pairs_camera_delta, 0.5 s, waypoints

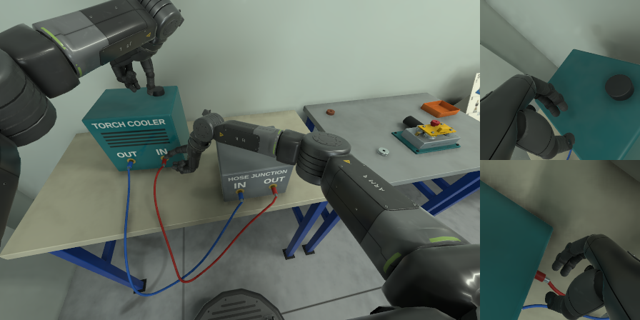R -239 3 655, -95 22 22, 31 62 72, 31, tips 15 24 124, 24 70 125, 6 70 125, -10 41 65, -21 39 59. L -284 -208 539, -12 67 73, 95 30 -12, 31, tips 14 -23 125, 23 -69 125, 6 -69 125, -10 -40 67, -21 -39 60. Base. Head -9 46. Camera 561, 0 -68 -73

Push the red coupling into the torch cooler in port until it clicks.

R: position x=+34 y=+0 z=-95 rotation rx=+0.3 ry=-0.2 rz=+0.0 grip=-1 thumb thumb_x=+0 thumb_y=+0 thumb_z=+0 index index_x=+0 index_y=+0 index_z=+0 middle middle_x=+0 middle_y=+1 middle_z=+0 ring ring_x=+0 ring_y=+0 ring_z=+1 little little_x=+0 little_y=+0 little_z=+0 | L: position x=+1 y=+55 z=-74 rotation rx=-6.0 ry=-13.2 rz=-3.4 grip=-1 thumb thumb_x=+0 thumb_y=-1 thumb_z=+0 index index_x=+0 index_y=+0 index_z=+0 middle middle_x=+0 middle_y=+0 middle_z=+0 ring ring_x=+0 ring_y=+1 ring_z=+0 little little_x=+1 little_y=+0 little_z=+0 | base forward=+0 left=+0 turn_left=+0.0
